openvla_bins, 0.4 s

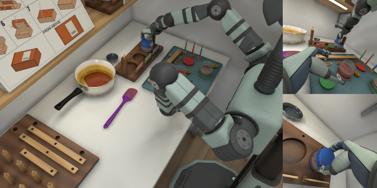R 33 -284 1436, 0 64 77, -62 -60 50, 56, tips 13 6 104, 19 75 105, 5 75 105, -8 36 47. L 155 -70 1232, 46 -32 83, 85 42 -31, 81, tips 13 7 104, 20 -86 105, 5 -86 105, -9 -34 55. Base. Camera 971, 3 -65 -76

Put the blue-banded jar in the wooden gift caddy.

128 130 130 128 128 128 130 126 127 128 128 128 128 128 128 128 128 128 128 128 128 128 128 128 128 255 128 128 128 128 128 128 128 128 128 128 128 128 128 128 128
